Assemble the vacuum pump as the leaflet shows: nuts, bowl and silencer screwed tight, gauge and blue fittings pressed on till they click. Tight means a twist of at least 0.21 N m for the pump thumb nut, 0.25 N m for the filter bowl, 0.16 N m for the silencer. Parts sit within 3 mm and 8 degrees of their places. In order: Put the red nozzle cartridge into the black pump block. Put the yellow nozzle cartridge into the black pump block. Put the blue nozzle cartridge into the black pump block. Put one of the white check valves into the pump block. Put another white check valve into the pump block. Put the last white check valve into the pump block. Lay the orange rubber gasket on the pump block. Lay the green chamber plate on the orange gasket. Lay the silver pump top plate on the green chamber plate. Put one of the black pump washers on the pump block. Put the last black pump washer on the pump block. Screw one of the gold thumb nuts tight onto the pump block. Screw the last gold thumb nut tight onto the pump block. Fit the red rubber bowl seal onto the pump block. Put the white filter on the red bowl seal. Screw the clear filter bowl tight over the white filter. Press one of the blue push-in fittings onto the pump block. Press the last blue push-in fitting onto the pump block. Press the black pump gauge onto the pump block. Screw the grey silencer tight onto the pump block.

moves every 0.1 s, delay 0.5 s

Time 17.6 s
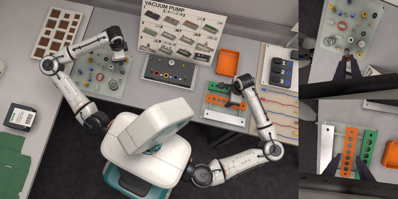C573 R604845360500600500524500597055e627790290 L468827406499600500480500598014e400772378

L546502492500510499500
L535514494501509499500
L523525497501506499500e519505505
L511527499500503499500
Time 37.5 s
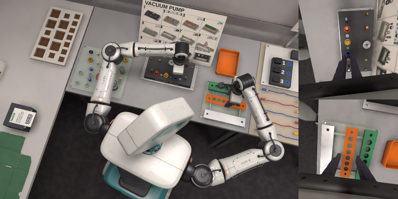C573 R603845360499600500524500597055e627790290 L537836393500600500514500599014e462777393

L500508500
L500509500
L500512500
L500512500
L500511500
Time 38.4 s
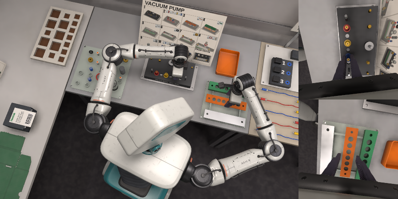C573 R603845360499600500524500597055e627790290 L537843393500600500514500599014e462780394

L500501500500500500510
hold
hold
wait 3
L500486500
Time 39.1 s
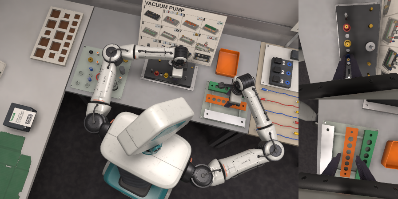C573 R603845360499600500524500597055e627790290 L537845393500600500514500599014e462782394

L498473501500500500505
L487467503
L474470506e477483501
L462481509
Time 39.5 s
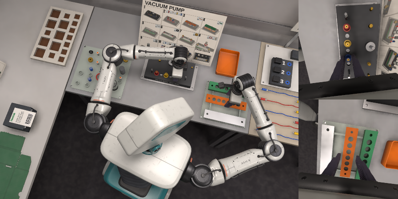C573 R603845360499600500524500597055e627790290 L537846393500600500514500599024e462782394

L453493510
L450501511
L450504511
L450504511
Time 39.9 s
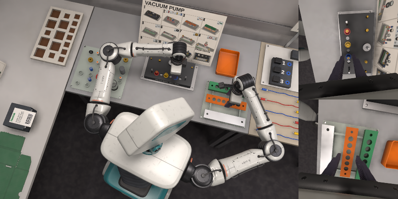C573 R604845360499600500524500597055e627790290 L533834394500600500514500599029e460778394

L450504511e456504491
L450504511e457504488
L451504511e457506485
L451505511e460508483
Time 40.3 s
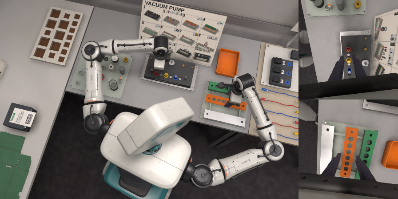C573 R603845360499600500524500597055e627790290 L513832398501600500514500599029e441776395

L450504512e461506480
L450504511
L450504511
L450505511
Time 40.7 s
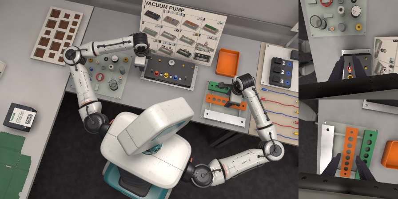C573 R603845360499600500524500597055e627790290 L490833403501600500514500599029e420779391

L450504511
L450504511
L451505511
L455508511
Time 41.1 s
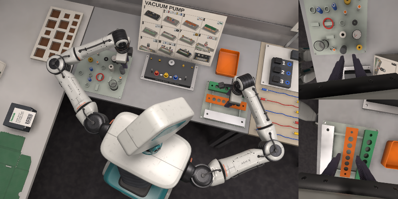C573 R603845360499600500524500597055e627790290 L468835408501600500514500599029e402782382

L460512509
L472515506
L484516504
L493510502
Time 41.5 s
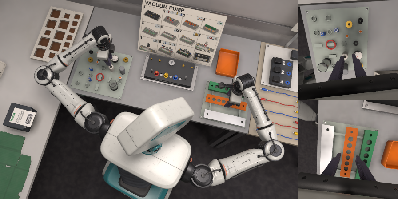C573 R603845360499600500524500597055e627790290 L446837413501600500514500599029e389786370

L498503500
hold
L501500500
hold
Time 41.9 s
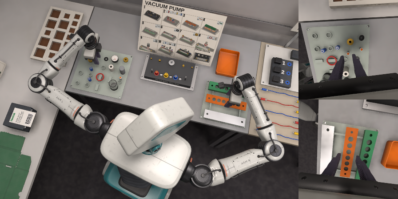C573 R603845360499600500524500597055e627790290 L431843417501600500514500599029e382788362

hold
hold
L501500501
hold
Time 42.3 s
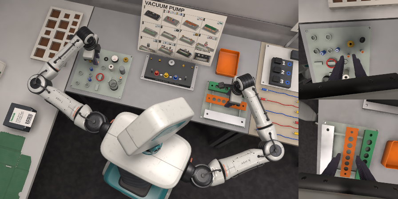C573 R604845360499600500524500597055e627790290 L430845417500600500514500599029e381789361

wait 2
L500508499
L499516499
L499517500
L500514500
L500508500
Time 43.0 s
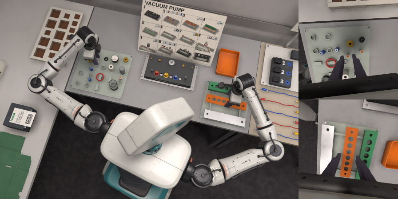C573 R603845360499600500524500597055e627790290 L431845417500600500514500599029e382789361

hold
L500500500
L500500500500500500471
hold
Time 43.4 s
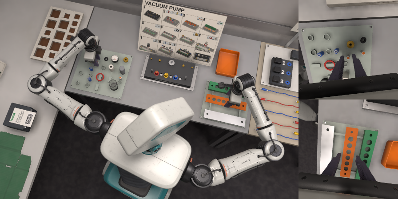C573 R603845360499600500524500597055e627790290 L430850417500600500514500599029e381789361

hold
hold
hold
hold
hold
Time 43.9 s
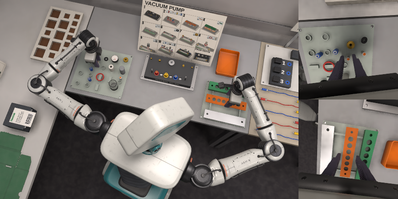C573 R603845360499600500524500597055e627790290 L430852417500600500514500599029e381789361

hold
L501487500
L503473499
L513465497
L526465494
L537473492e517491521
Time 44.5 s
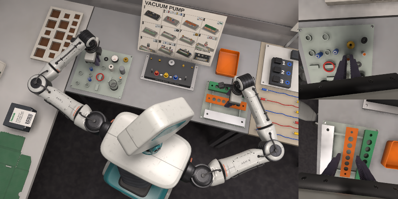C573 R603845360499600500524500597055e627790290 L430852417500600500514500599011e381789361

L545482490e520489523
L548489489
L549493490
L550495489
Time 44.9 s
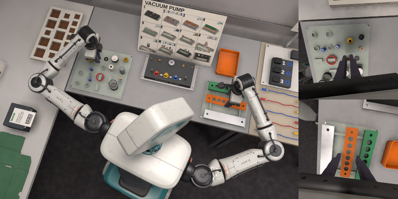C573 R603845360499600500524500597055e627790290 L434840416500600500514500599011e382788362

L550496489
L549496489
L549495489
L549495490e538489519
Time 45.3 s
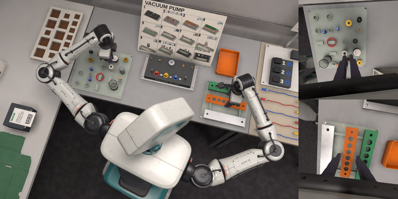C573 R604845360499600500524500597055e627790290 L454833412499600500514500599011e391784373

L550495490
L550495489
L549496489
L549497490
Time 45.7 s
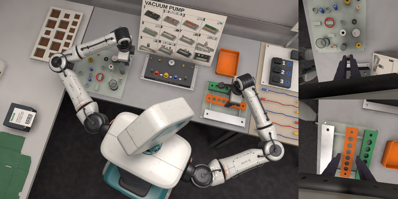C573 R603845360500600500524500597055e627790290 L476831407499600500514500599011e405781384

L547501490e543494506
L537513492e533500504
L525524495e520508503
L512527498e508511502
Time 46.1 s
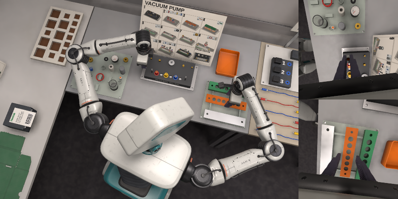C573 R604845360500600500524500597055e627790290 L498828402499600500514501599011e423777391

L503524499
L500513499
hold
hold
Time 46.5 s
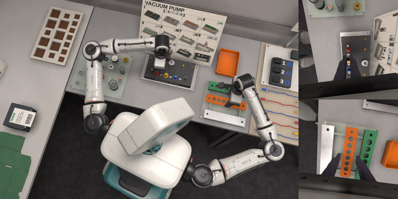C573 R604845360499600500524500597055e627790290 L516832398499600500514500599011e442776394

hold
hold
hold
L499500501
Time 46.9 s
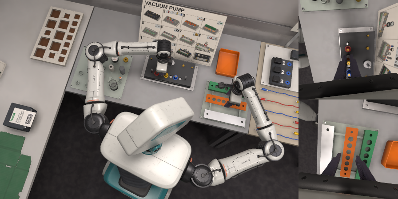C573 R603845360499600500524500597055e627790290 L518840398500600500514500599011e444780395

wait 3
L500506499
L500511499
L500510500
L500507500
L500506500
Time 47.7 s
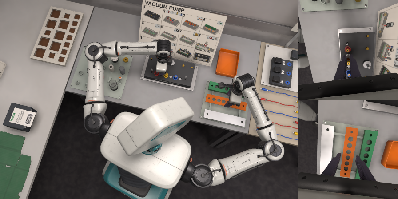C573 R603845360499600500524500597055e627790290 L518840398500600500514500599011e443780395

L500506500
L500504500
hold
hold
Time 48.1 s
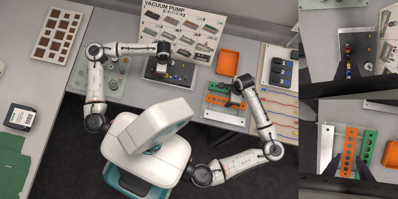C573 R603845360499600500524500597055e627790290 L518843398500600500514500599011e443781395

hold
L500501500500500500510
hold
hold
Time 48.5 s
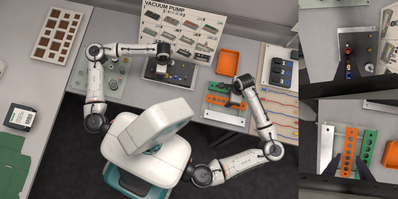C573 R603845360499600500524500597055e627790290 L518845398500600500514500599011e443782395

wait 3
L500486500
L498473500500500500508
L490468504
L478470509
L465481514e469491495
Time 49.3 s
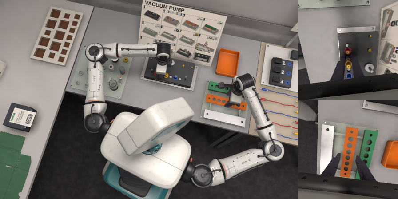C573 R603845360499600500524500597055e627790290 L518846398500600500514500599021e443783395

L456493516
L454501517
L454504517
L453505518
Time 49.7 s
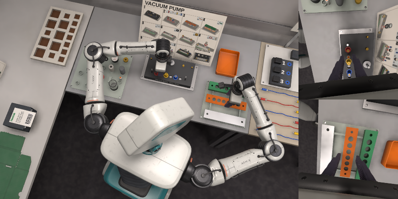C573 R604845360499600500524500597055e627790290 L516836398500600500514500599029e441779395

L453505518
L454505518e468503485
L454505517
L454504518
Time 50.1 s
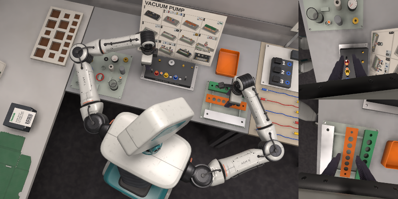C573 R603845360499600500524500597055e627790290 L498831405501600500514500599029e425778392

L454505518
L454505518
L453505517
L453505517
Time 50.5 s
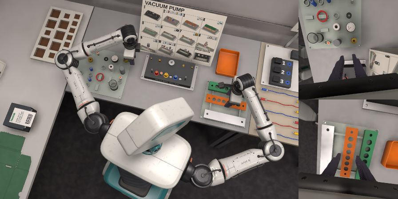C573 R603845360499600500524500597055e627790290 L478834413500600500514500599029e409781386

L455506517
L458509516
L464512514
L475515510
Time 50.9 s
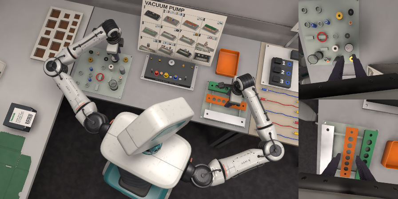C573 R603845360499600500524500597055e627790290 L457836421501600500514500599029e397784378

L486516506
L494510502
L498503501
hold
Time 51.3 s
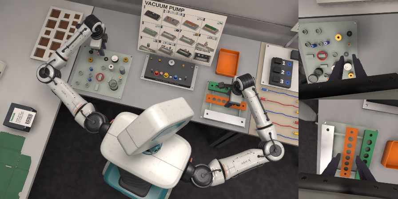C573 R603845360499600500524500597055e627790290 L438839428501600499514501599029e390786372

hold
L500508500
L500516500
L500517500
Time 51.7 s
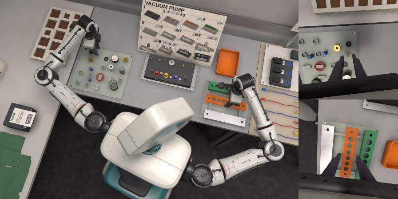C573 R603845360499600500524500597055e627790290 L430845431500600499514500599029e388788370

L500514500
L500508500
hold
hold
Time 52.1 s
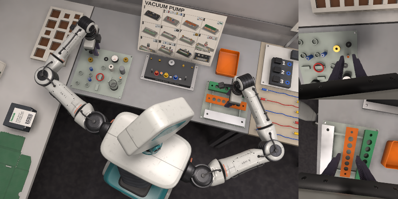C573 R603845360499600500524500597055e627790290 L430848431500600500514500599029e388788370

L501500500500500500471
hold
hold
hold
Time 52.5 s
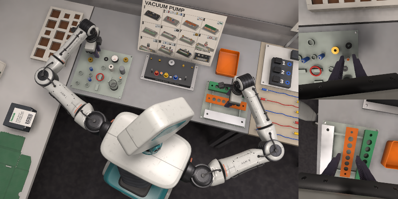C573 R603845360499600500524500597055e627790290 L430852431500600500514500599029e388789369

hold
hold
hold
hold
L500487499
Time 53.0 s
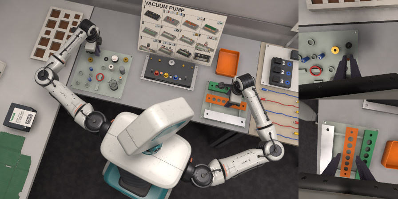C573 R603845360499600500524500597055e627790290 L430852431500600500514500599012e388789369

L502473499
L511465496e505491504
L523464492500501500500e509489509
L533470488e512490512
L541480485
L545488484
L546493483499501500500
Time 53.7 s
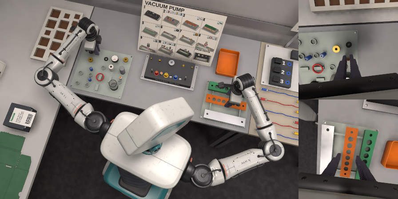C573 R603845360499600500524500597055e627790290 L430846431500600500514500599011e388788370

L547495483
L548496483
L547496483500501499500e525491516
L547495483
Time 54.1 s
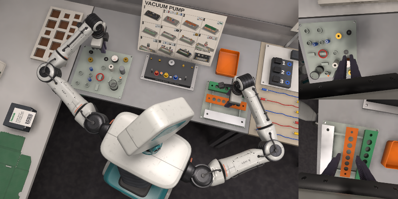C573 R603845360499600500524500597055e627790290 L444833426500600501515499599011e392784374

L547494483
L547495483
L547495483500501500500
L547495483e538492512
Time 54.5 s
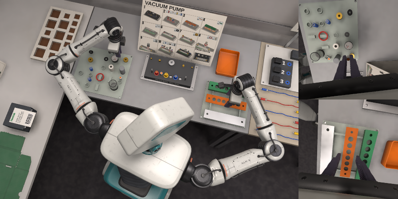C573 R603845360500600500524500597055e627790290 L465831419499600500516500599011e402782382

L547495483e538490509
L547495483500501499500e540491507
L547496484e541493505
L547496484e542492502
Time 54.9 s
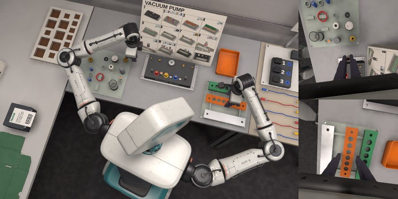C573 R603845360500600500524500597055e627790290 L485828411500600500517500599011e416779389

L546500483
L544505484500501499500
L531519489
L515531495
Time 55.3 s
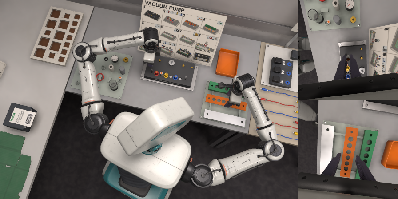C573 R603845360500600500524500597055e627790290 L506826403499600500518500598011e434775393

L504532499
L500524500
L500513500
L500504500
